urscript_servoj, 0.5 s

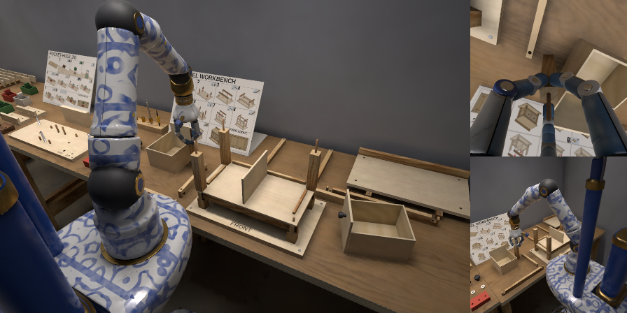R joints -24 28 -6 105 4 47 -67, 486 144 136, 0 0 -100, 13 99 0, 28, tips 0 -10 147, 8 5 147, -41 23 147. Torso joints 579. Base. Camera -241 -477 697, 71 42 -56, 49 -87 -5
servoj([-0.4118, 0.4857, -0.1076, 1.8359, 0.0681, 0.8270, -1.1678])
rq_move(204)
set_thumb([0.000, -0.010, 0.147])
set_index([0.008, 0.005, 0.147])
set_middle([-0.041, 0.023, 0.147])
set_torso([0.579])
set_base([0.000, 0.000, 0.0000])

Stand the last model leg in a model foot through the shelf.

servoj([-0.4001, 0.5678, -0.0933, 1.8547, 0.0760, 0.7211, -1.1737])
rq_move(203)
set_index([0.009, 0.005, 0.147])
